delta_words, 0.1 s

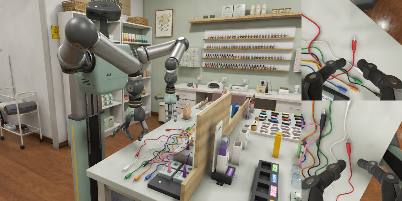R -65 382 895, 0 100 -1, -98 0 18, 19, tips 0 -19 145, 23 103 129, 0 18 146, -23 103 129. L 118 380 1212, 0 100 -1, 0 1 100, 19, tips 0 19 145, 23 -103 129, 0 -17 146, -23 -103 129. Base. Camera 1323, 0 23 97, 100 -1 0

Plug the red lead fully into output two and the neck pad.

R down 28 near 1 tipaway 0 close 1t500500500i500500500m500500500r500500499 L down 29 near 1 tipaway 0 close 1t500500500i500500500m500500500r500500500 B500500500
